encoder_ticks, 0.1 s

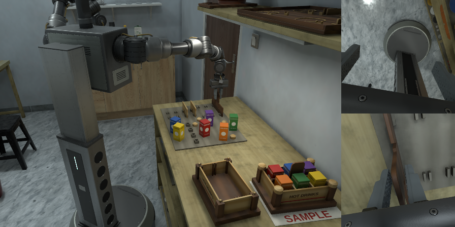R joints 85 33 -118 42 -65 19 65, 625 -476 107, 0 0 -100, -63 78 0, 22. L joints 137 29 -111 144 -59 26 -156, 338 189 384, 0 0 -100, 0 -100 0, 110. Torso joints 828. Base. Camera -850 -935 770, 78 43 -46, 47 -88 -2
3016,2424,704,2527,1306,2268,2791,22,3602,2376,781,3684,1382,2342,278,110,828,0,0,2048

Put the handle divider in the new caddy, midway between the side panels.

3016,2425,704,2527,1306,2268,2791,1,3602,2376,781,3684,1382,2342,278,110,828,0,0,2048
